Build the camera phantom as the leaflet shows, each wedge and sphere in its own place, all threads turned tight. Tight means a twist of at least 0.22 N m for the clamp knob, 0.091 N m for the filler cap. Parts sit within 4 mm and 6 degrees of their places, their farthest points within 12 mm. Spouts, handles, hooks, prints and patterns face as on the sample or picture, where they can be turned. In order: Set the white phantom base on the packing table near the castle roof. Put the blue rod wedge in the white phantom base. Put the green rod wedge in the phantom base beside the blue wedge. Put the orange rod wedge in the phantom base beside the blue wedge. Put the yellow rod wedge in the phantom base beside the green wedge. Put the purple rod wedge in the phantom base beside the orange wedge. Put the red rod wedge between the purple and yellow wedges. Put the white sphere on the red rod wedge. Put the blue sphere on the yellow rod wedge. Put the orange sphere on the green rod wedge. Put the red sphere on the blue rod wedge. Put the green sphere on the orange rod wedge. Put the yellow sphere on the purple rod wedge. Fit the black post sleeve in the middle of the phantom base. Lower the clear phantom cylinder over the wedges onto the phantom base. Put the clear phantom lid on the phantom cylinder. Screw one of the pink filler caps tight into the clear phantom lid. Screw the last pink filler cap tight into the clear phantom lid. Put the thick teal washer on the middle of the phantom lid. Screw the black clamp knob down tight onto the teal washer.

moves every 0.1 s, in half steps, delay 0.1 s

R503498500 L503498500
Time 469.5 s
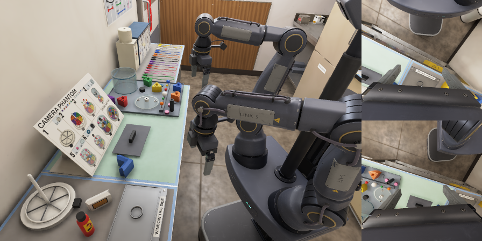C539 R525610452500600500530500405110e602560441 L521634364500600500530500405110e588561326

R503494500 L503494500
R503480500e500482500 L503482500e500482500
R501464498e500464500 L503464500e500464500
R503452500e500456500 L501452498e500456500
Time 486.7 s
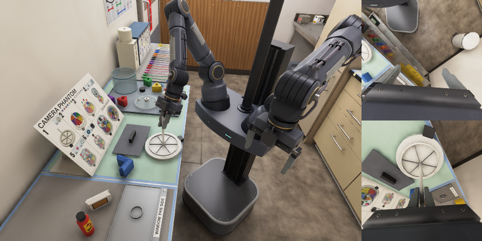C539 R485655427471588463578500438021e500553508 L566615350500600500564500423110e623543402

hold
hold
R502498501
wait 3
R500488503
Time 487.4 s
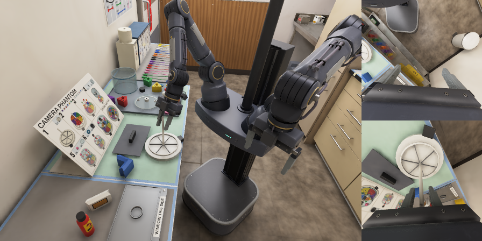C539 R485655427471588463578500438036e499553508 L566616350500600500564500423110e623543402

R500472503
R500450503501508496500
R502434504500516490503
R503438515500518487500
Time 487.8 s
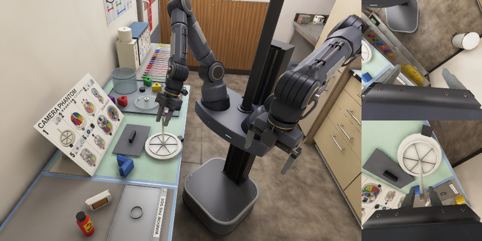C539 R485648427471589465576498434036e503551511 L566615350500600500564500423110e623543402

R505450529500520487500
R508476552500522487500
R512498577500522487500
R514512604501526486500
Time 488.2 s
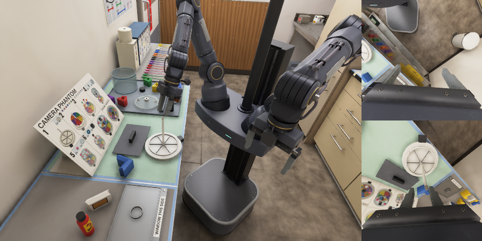C539 R487640436475592468564491423039e512547519 L566616350500600500564500423110e623543402

R516518621502532484500
R517520632501534483500
R517522632502534481500
R517522636503536482500
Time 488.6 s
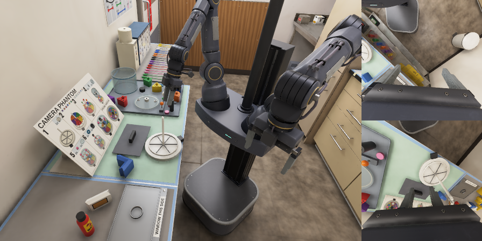C539 R490644462479594474543485411039e535542529 L566615350500600500564500423110e623543402

R518522637505536484500
R519522636505536484500
R519524636505536484500
R518524635507536485500
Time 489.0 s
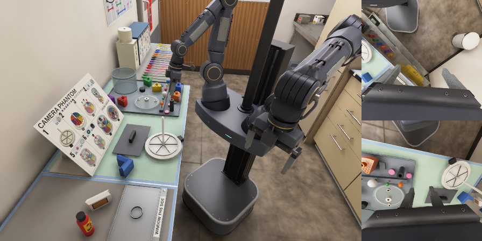C539 R494649491485597481515483403039e556542529 L566615350500600500564500423110e623543402

R517522636508538486500
R517522639508538486500
R517522642508538486500
R518522637510536487500
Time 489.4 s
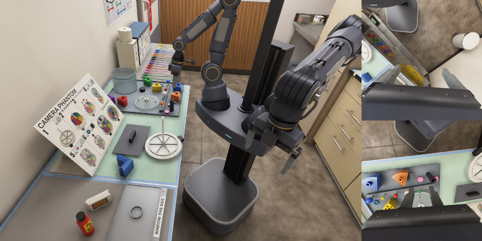C539 R499654524491599488482486403039e559541524 L566615350500600500564500423110e623543402

R519524640511538489500
R516522633511536489500
R515520622510532490500
R512518600509526492500
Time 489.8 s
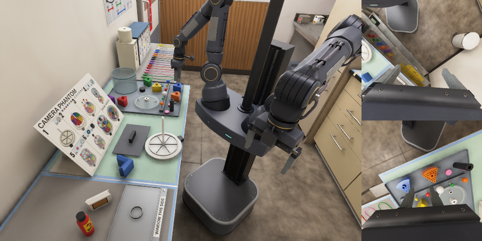C539 R502658548496600495459493409039e549540524 L566615350500600500564500423110e623543402

R510516576508520493500
R506524545506516495500
R503534522505512496500
R501534508
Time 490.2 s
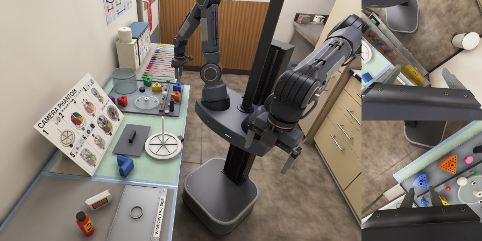C539 R504664562500600499444499417039e532542526 L566615350500600500564500423110e623543402

R502526501
R502514501
R502504501
hold
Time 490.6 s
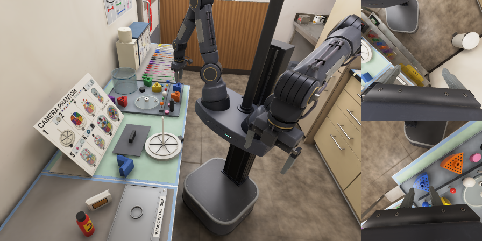C539 R504668563500600500444500417039e527544527 L566615350500600500564500423110e623543402

hold
hold
hold
R501500498
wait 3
R501508498500502500488
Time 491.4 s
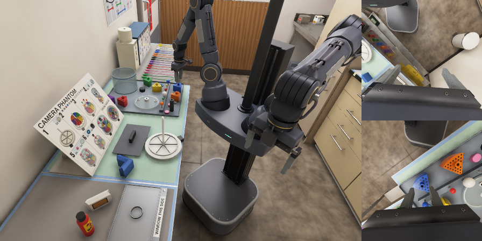C539 R504668562500600500444500417039e527544527 L566615350500600500564500423110e623543402

R501518498
R502530497500502500500
R502536497500504500500
R501530498
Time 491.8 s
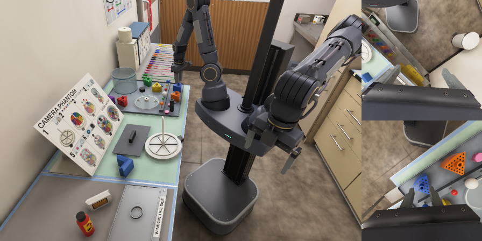C539 R504672562500600500443500418039e522545528 L566615350500600500564500423110e623543402

R503520500
R503510500
hold
hold
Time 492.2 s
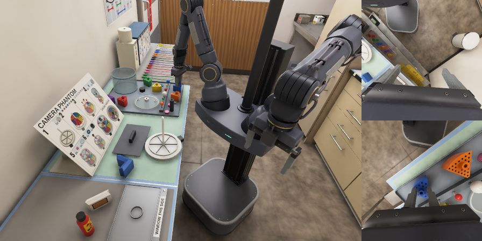C539 R504677561500600500442500419027e516548530 L566615350500600500564500423110e623543402

R502502501500500500473
hold
hold
hold
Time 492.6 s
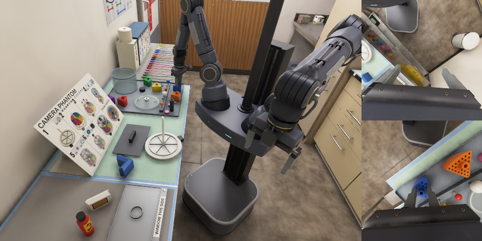C539 R504677561500600500442500419027e516548530 L566615350500600500564500423110e623543402

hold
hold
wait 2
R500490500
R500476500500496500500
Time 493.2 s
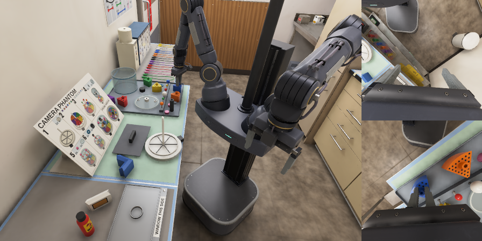C539 R504677561500600500442500419015e516548530 L566615350500600500564500423110e623543402

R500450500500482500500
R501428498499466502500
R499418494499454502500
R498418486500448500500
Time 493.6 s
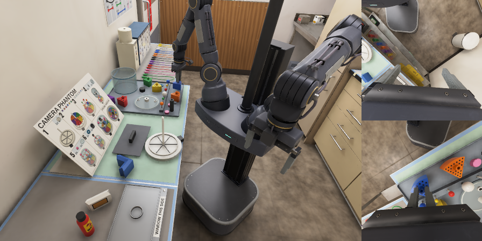C539 R504667561500600500454500411016e530543527 L566615350500600500564500423110e623543402

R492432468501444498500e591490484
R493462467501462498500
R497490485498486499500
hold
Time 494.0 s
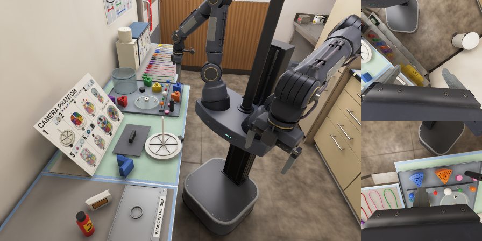C539 R503653556500600501487501401000e548540523 L566615350500600500564500423110e623543402

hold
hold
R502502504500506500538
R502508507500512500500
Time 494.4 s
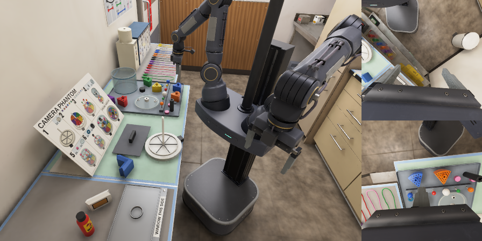C539 R502654556500600499488500401000e548540524 L566615350500600500564500423110e623543402

R504518511500524500500
R503524515500536500500
R504528518500542500500
R505532519502540501500
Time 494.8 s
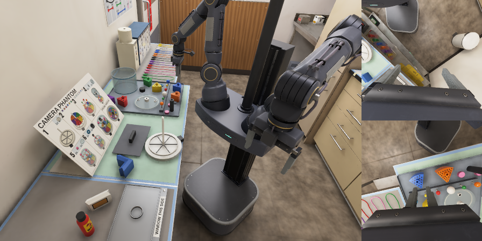C539 R503658559500600499467500405036e540541525 L566615350500600500564500423110e623543402

R503538515502532501500
R503540510500522500500
R502532507500512500500
R503520502
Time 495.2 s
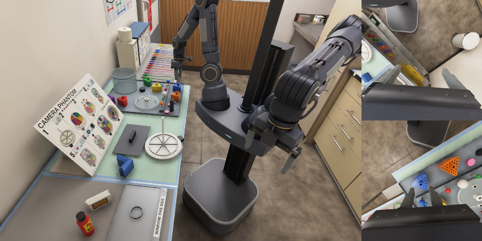C539 R503665561500600500449500414038e532542526 L566615350500600500564500423110e623543402

R503510500
R502504501
R502500501500500500500
hold
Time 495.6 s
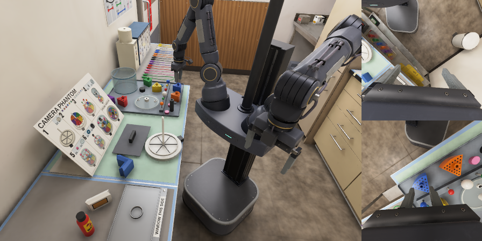C539 R504668562500600500447500415038e528544527 L566615350500600500564500423110e623543402

hold
R500508500500502500489
R502518501
R502530501500504500500
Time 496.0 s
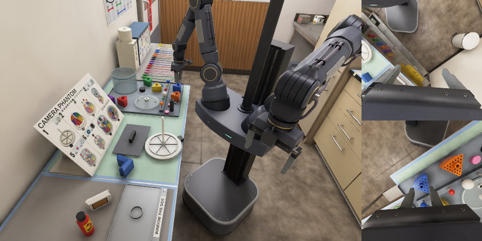C539 R504670561500600500446500416038e527544527 L566615350500600500564500423110e623543402

R502536501500504500500
R503532500
R503522500
hold
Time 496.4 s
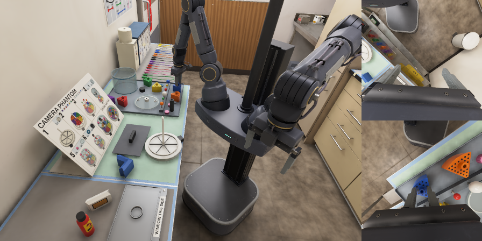C539 R504677562500600500445500417027e517548530 L566615350500600500564500423110e623543402

R502502501
R502502501500500500473
hold
hold
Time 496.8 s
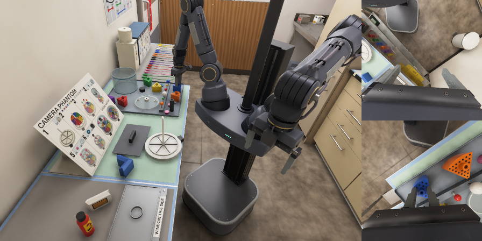C539 R504677562500600500445500417027e516548530 L566615350500600500564500423110e623543402

hold
R502502501
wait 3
R502490501
R500476500500498500500
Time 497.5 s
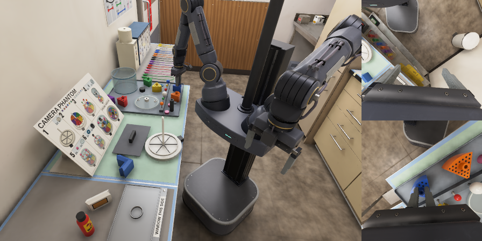C539 R504677562500600500445500416015e517548530 L566615350500600500564500423110e623543402

R500452500500484500500
R501430498500466500500
R500416493500454500500
R498416486500448500500
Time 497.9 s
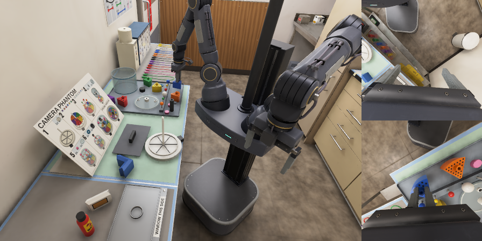C539 R504667561500600500456500410015e529543527 L566615350500600500564500423110e623543402

R492432468500446500500
R486454446500446500500
R476472416500440500500
R472486395498438499500
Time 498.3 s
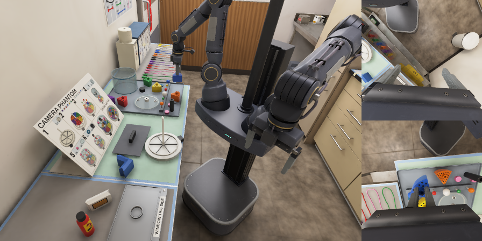C539 R501653554500600501495501400015e550540524 L566615350500600500564500423110e623543402

R469490383497434500500
R465492378497430500500
R463492374499430502500
R465492372497430500500
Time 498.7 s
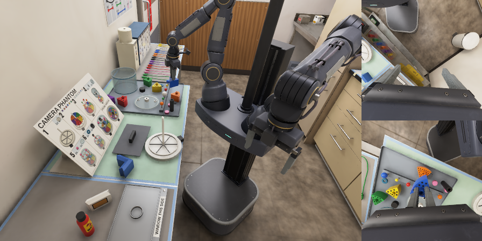C539 R494650530500600501545500411015e554542528 L566615350500600500564500423110e623543402

R464492369498428499500
R463492371498428499500
R464492369497428500500
R464492366497428500500
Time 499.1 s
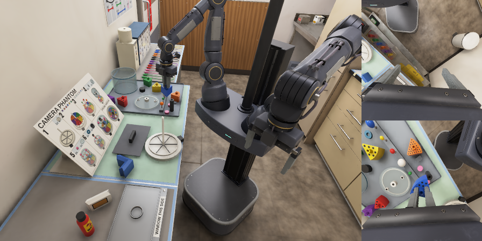C539 R486648502500600501584501446015e541542530 L566615350500600500564500423110e623543402

R466492370497428500500
R465492372498428499500
R464492369498428499500
R465492372497430500500
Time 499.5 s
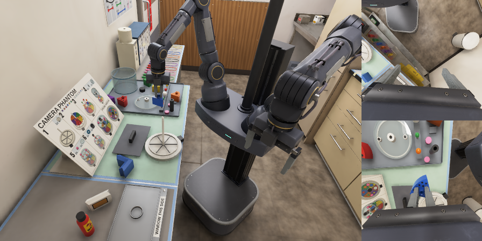C539 R477646474500600501600500499015e520545523 L566615350500600500564500423110e623543402

R466490373497428500500
R469490376498430499500e420540431
R475492388500436500500
R489494403499442502500
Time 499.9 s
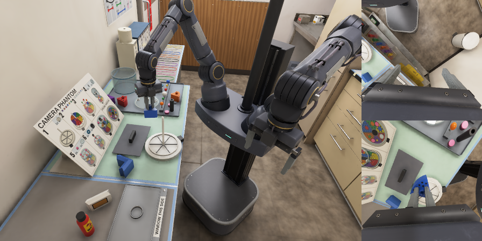C539 R469644443501600501583499555015e498554505 L566615350500600500564500423110e623543402

R516494419499448502500
R538496434497452500500
R539510452497454500500
R532528469500456500500
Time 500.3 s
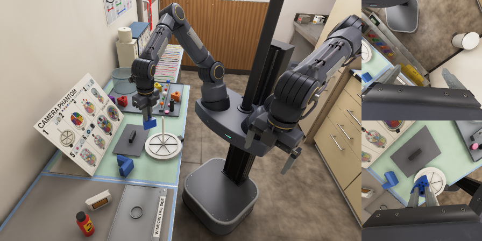C539 R472644427500600500559500581015e494557497 L566615350500600500564500423110e623543402

R521554483500456500500
R508574496500454500500
R502578501500456500500
R502572501498464499500
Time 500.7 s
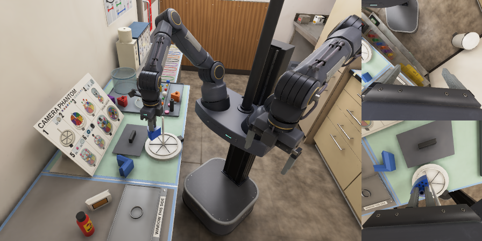C539 R476655422500600500528500596015e490562491 L566616350500600500564500423110e623543402

R503552502498478499500
R500528503
R500512503
R500504503
